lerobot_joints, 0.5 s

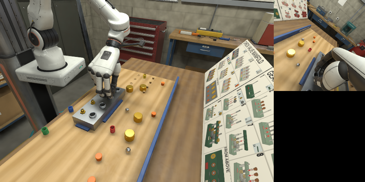R joints 12 14 113 -63 72 95, 516 -237 80, 0 0 -100, -22 -97 0, 14, tips 21 49 176, 34 85 178, 8 83 177, -15 59 81, -32 59 73. Torso joints 514. Base. Camera 694 -722 454, -10 81 -58, 99 16 6
{"j1.pos": 12.4, "j2.pos": 14.1, "j3.pos": 113.0, "j4.pos": -63.4, "j5.pos": 72.4, "j6.pos": 94.9, "grip.pos": 10, "thumb_x.pos": 20.9, "thumb_y.pos": 48.7, "thumb_z.pos": 176.4, "index_x.pos": 33.5, "index_y.pos": 84.7, "index_z.pos": 178.0, "middle_x.pos": 8.5, "middle_y.pos": 82.9, "middle_z.pos": 177.0, "ring_x.pos": -14.6, "ring_y.pos": 59.3, "ring_z.pos": 81.1, "little_x.pos": -31.7, "little_y.pos": 59.0, "little_z.pos": 73.3, "t1.pos": 513.7, "forward.pos": 0.0, "left.pos": 0.0, "turn_left.pos": 0.0}

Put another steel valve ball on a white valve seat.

{"j1.pos": 12.7, "j2.pos": 16.2, "j3.pos": 108.8, "j4.pos": -63.3, "j5.pos": 74.0, "j6.pos": 92.5, "grip.pos": 13, "thumb_x.pos": 21.0, "thumb_y.pos": 47.0, "thumb_z.pos": 176.4, "index_x.pos": 33.8, "index_y.pos": 86.5, "index_z.pos": 178.0, "middle_x.pos": 8.5, "middle_y.pos": 86.4, "middle_z.pos": 178.0, "ring_x.pos": -14.3, "ring_y.pos": 57.2, "ring_z.pos": 90.7, "little_x.pos": -29.9, "little_y.pos": 55.9, "little_z.pos": 83.8, "t1.pos": 513.7, "forward.pos": 0.0, "left.pos": 0.0, "turn_left.pos": 0.0}
